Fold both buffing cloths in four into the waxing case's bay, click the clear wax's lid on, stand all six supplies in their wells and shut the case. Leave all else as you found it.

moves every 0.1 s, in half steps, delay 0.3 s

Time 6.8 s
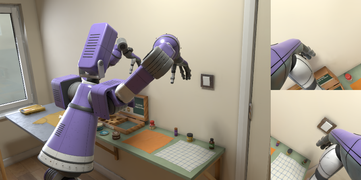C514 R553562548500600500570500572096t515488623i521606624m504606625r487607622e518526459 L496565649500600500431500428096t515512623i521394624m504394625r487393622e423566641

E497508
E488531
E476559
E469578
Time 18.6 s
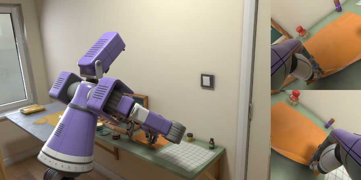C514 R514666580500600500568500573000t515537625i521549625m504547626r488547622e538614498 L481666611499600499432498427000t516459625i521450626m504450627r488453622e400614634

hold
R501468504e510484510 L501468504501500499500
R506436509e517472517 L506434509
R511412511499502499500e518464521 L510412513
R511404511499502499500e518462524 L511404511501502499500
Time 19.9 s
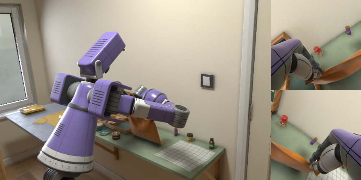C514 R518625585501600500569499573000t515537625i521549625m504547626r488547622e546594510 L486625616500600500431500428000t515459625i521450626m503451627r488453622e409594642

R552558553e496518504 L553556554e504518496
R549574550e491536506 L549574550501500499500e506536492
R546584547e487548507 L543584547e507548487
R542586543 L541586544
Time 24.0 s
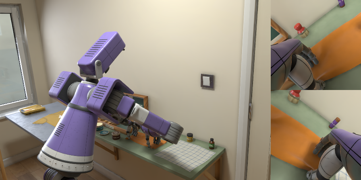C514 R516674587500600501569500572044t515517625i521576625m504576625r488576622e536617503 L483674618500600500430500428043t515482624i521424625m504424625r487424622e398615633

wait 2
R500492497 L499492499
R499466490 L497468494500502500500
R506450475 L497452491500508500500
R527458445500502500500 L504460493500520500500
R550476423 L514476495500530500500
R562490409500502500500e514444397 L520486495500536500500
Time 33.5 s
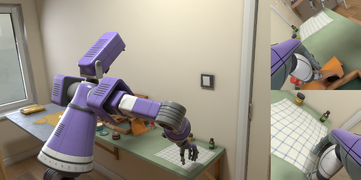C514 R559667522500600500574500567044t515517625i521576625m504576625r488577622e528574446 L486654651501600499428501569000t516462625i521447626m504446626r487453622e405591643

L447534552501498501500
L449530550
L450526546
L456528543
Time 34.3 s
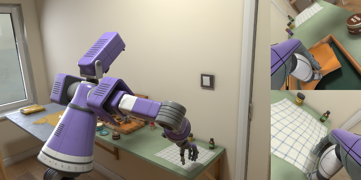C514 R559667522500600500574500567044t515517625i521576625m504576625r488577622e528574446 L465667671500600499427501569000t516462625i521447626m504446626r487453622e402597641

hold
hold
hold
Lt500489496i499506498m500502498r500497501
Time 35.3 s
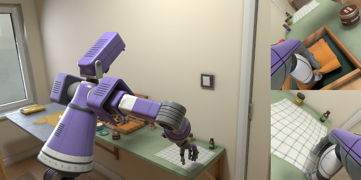C514 R559667522500600500574500567044t515517625i521576625m504576625r488577622e528574446 L462672675500600500427500569021t515470625i521436627m504434626r487437623e404600640

Lt500502500
Lr500498500
L499500501t500503501
hold
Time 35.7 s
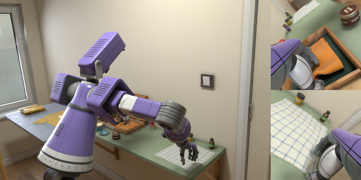C514 R559667522500600500574500567044t515517625i521576625m504576625r488577622e528574446 L462672674500600500427500569042t515481624i521424625m504424626r487424621e404600640

Lt500504501
L499500501
Lt500504500
L501482496e489484506
L509454486500496500500t500505500e465470510
L522448462500486500500t500501500e443468508
L538464430500474500500t500499500e435478502
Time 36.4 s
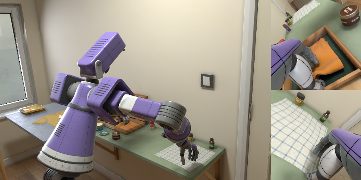C514 R559667522500600500574500567044t515517625i521576625m504576625r488577622e528574446 L462670674500600500427500569044t515483625i521424625m504424626r488423621e403598641

L548482411499468499500t500498500e445484498
L552492402499466499500
L552498404499464499500
L553500403499464499500
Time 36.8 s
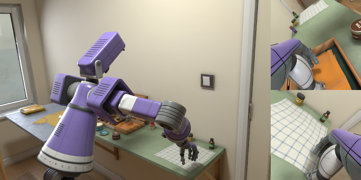C514 R559667522500600500574500567044t515517625i521576625m504576625r488577622e528574446 L469662662499600500417499556045t515484625i521424625m504424626r488423621e391593642

L552500404499466499500
L553498400499466499500e523490506
L552498402499464499500
L552500404499464499500
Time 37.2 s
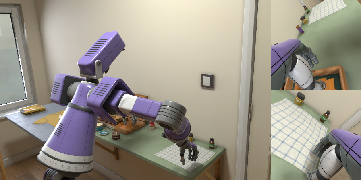C514 R559667522500600500574500567044t515517625i521576625m504576625r488577622e529574446 L480662641499600500406499533044t515483625i521424625m504424626r488423621e389591642

L552502404500464500500
L552500407500466500500
L553498406499464499500
L553498403500464497500
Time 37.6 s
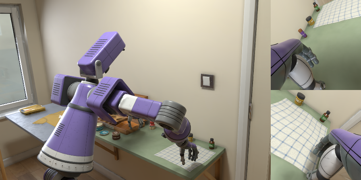C514 R559667522500600500574500567044t515517625i521576625m504576625r488577622e528574446 L491662620499600500400499508044t515483625i521424625m504424626r488423621e398594642

L553498406501464499500e592554466
L552500407500464500500e601548457
L552500404500464500500e605546445
L553500403500464500500e605544430
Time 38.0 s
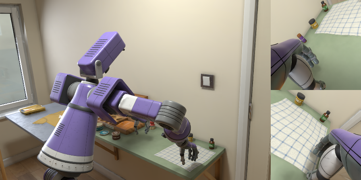C514 R559667522500600500574500567044t515517625i521576625m504576625r488577622e528574446 L503662600500600500402500482044t515483625i521424625m504424626r488423621e415606637

L552500404500466500500e604538421
L552502404501466499500e600532411
L551504406503466500500
L551504406501466501500
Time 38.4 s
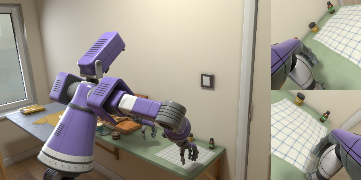C514 R559667522500600500574500567044t515517625i521576625m504576625r488577622e528574446 L514662580500600499410500457044t515483625i521424625m504424626r488423621e437615623

L542516420500472500500
L529530444500480500500
L513530473501490499500
hold
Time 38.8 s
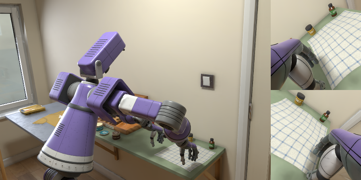C514 R559667522500600500574500567044t515517625i521576625m504576625r488577622e528574446 L525663560500600500423500436044t515483625i521424625m504424626r488423621e455620601

L501504499
hold
hold
R499514501 L501514499e500498500
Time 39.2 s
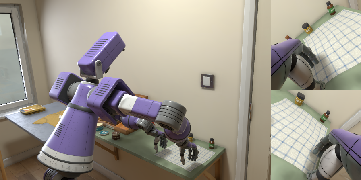C514 R559667522500600500574500567044t515517625i521576625m504576625r488577622e528574446 L527667557500600500426500433044t515483625i521424625m504424626r488423621e456622596

R494534503501498499500 L504534499497498500500e499504493
R494546503 L506546497e496512490
R497546503500498500500 L503546497
R499532501 L500530500
L500512500
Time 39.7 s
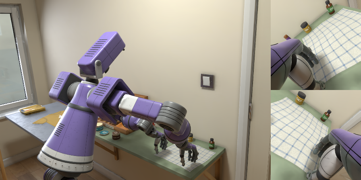C514 R558672522500600500574500568044t515517625i521576625m504576625r488577622e530577448 L527672557500600499427499432044t515483625i521424625m504424626r488423621e456623594

R499504499
hold
Rt501503500r500499500 Lt500499500
R501504501t500507500i500495500m500495500r500495500 L500504503t500494500i500505500m500505500r500505500
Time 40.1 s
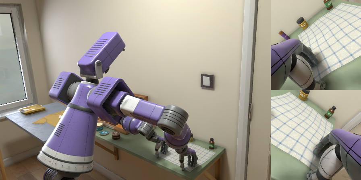C514 R558677523501600500573499568044t515517625i521576625m504576625r488577622e531580449 L528677556501600499427500432044t515483625i521424625m504424625r488423621e455624594

R503504503497500503500 L503504503
R506504506i500495500r500495500 L504506504t500495500i500505500m500505500r500505500
R506504506t500506499i500495500m500496500r500495500 L506506506t500495500i500505500m500505500r500505500
R504504504t500505499i500496500m500496500r500495500 L506504506t500494499i500505500m500505500r500505500
R504504504t500504500i500496500m500496500r500495500 L506506506t500494499i500505500m500505500r500505500
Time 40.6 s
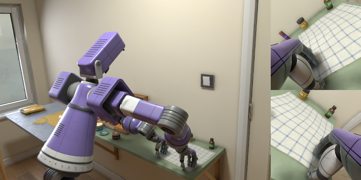C514 R558677523500600499573501568033t515523625i521571625m504572625r488572622e531580450 L528677557501600499427500432036t515479625i521428625m504429625r488428621e455624594

R504504504t500503500i500496500m500496500r500495500 L504506504t500494500i500505500m500505500r500505500
R504504504t500503500i500496500m500496500r500495500 L504504504i500504500m500504500r500505500
R504504504t500504500i500497500m500496500r500495500 L504504504t500496500i500504500m500504500r500505500
R504504504i500497500m500496500r500495500 L504506504t500494499i500505500m500504500r500505500
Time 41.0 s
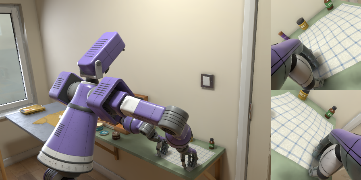C514 R559677524500600499573501568023t515528624i521565625m504566625r488565622e532581450 L529677558501600499427500432024t515474624i521435625m504435625r488435621e456624594

R504504504t500504500i500497500m500496500r500495500 L506506506t500493499m500504500r500505500
R506504506t500505500i500497501m500496501r500495500 L506504506t500494500i500505500m500504500r500505500
R506504506t500506500i500497501m500496501r500495500 L506504506t500496500i500504500m500504500r500505500
R506504506t500506499i500496500m500496500r500495500 L506504506t500496500i500504500m500504500r500505500
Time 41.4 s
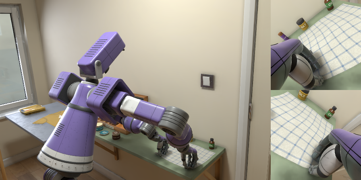C514 R560677525500600499573501568017t515530625i521561625m504561625r488559622e532582451 L530677558501600499427500432014t515470624i521440625m504441625r488441622e456623594

R504504504t500506500i500496500m500495500r500495500 L506504506t500494500i500504500m500504500r500505500
R504504504t500506500i500496500m500495500r500494500 L504506507i500504500m500504500r500505500
R504504504i500496500m500495500r500494500 L503506506t500493499i500505500m500504500r500505500
Rt500508499i500495500m500495500 Lt500492499i500505499m500505500r500504500
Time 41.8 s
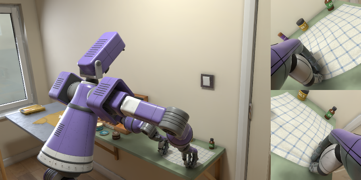C514 R561677526499600499573501568006t515535625i521555625m504556625r488553622e532582451 L531677559500600499427500432006t515466625i521445625m504446625r488447622e456623594

Rt500510499i500496500m500494500 L501506504t500492499i500505499m500505500r500503500
Rt500510499i500495499m500494500 Lt500496499i500502500m500501500
R501504499t500508498i500497499m500498499 L500502503t501490497i500505499m500502499
R501498499t501513496i500493498m501496498 L500498503t501485495i499507497m500503498
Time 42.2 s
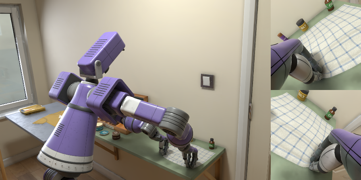C514 R562676527499600499573501568000t515537626i521551626m504551626r488547622e532583452 L532676559500600499426500432000t515463626i521449625m504450626r487452622e457623594

R503488500t501518494i499491497m501495497 L501488504t501484495i499508497m501504498
R503476503t501519494m501494497 L504476504
R504466504 L506466506
R508462509 L508462506m500505498e511480509
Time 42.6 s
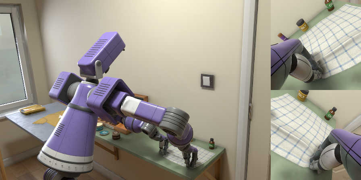C514 R562675527499600499573501568000t515538626i521550625m504550626r488547622e532582451 L532676560500600499427499432000t515460624i521452625m504450626r487453622e457623594

R510466510 L511466509e513478507
R507472510 L511472509
R504482507 L506482506
R503492503
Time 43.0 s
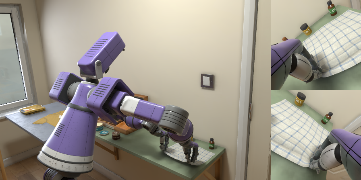C514 R563668528499600499573501568000t515538626i521549625m504550626r488547622e532579450 L534668561500600499427500432000t515459625i521451625m504450626r487453622e459619596

hold
hold
R499496504 L500496503
R488474520500498500500 L488474517503498500500
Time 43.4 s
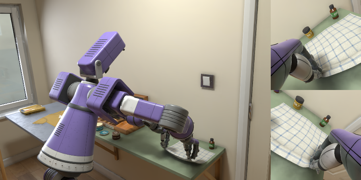C514 R564666529499600499573501568000t515538626i521549625m504550626r488547622e531579450 L534666562500600499427499432000t515459625i521451625m504450626r487453622e459618596

R480448539 L474446534e495472547
R473428552500496500500 L464428546500496500500e496444571
R465420559500494500500 L460420553500494500500i499507497e492434575
R467412560501494499500 L461412555e487442566
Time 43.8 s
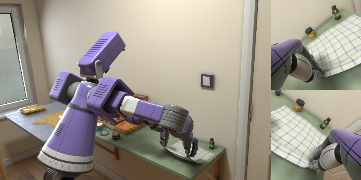C514 R562660533499600499573501569000t515538626i521549625m504550626r488547622e532578450 L532660565500600500427501431000t515459625i521451625m504450626r487453622e458616601

R470412558 L464410552500496503500e484450555
R474408551501496501500 L468406548500496503500e490430552
R481404544 L477404542e495402549
R488398537500498500500e522494534 L485396537501498501500e495380544
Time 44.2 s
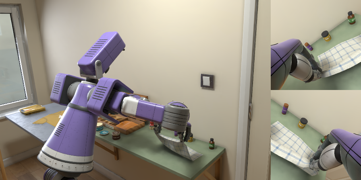C514 R555642546500600500570500571000t515538626i521549625m504550626r488547622e535579454 L524642577501600500430501429000t515459625i521451625m504450626r487453622e456603615

R495402535e525492540 L494398534e493374532
R512434544 L512432541e487398524
R529476555 L531474554e484442518
R543528558 L543526558499500501500e490496510
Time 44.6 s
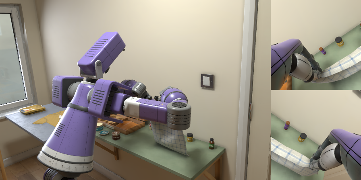C514 R552621554500600500569500572000t515538626i521549625m504550626r488547622e539579461 L520621585501600501431501428000t515459625i521451625m504450626r487453622e454581624

R550564554 L549564556e496534501
R548584549 L548584549e503554494
R546590547 L546590547
R546596547 L546594547
